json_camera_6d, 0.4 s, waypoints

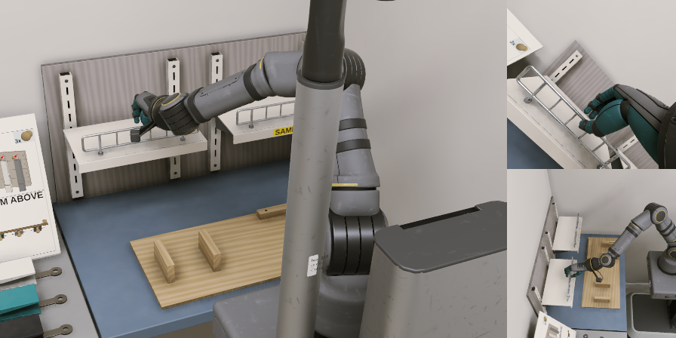R -233 -94 1522, -27 50 83, -37 -84 38, 13, tips 13 27 104, 18 52 105, 4 52 105. Base. Camera 1775, 4 -85 -53
{"arm": {"position": [-0.233, -0.094, 1.522], "rotation": [-0.887, 0.205, -0.413, -0.374, -0.844, 0.384], "gripper": 0.013, "thumb": [0.013, 0.027, 0.104], "index": [0.018, 0.052, 0.105], "middle": [0.004, 0.052, 0.105]}, "base": [0.000, 0.000, 0.000]}

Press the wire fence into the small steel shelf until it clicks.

{"arm": {"position": [-0.232, -0.100, 1.517], "rotation": [-0.908, 0.183, -0.376, -0.336, -0.856, 0.394], "gripper": 0.013, "thumb": [0.013, 0.027, 0.104], "index": [0.018, 0.053, 0.105], "middle": [0.004, 0.052, 0.105]}, "base": [0.000, 0.000, 0.000]}
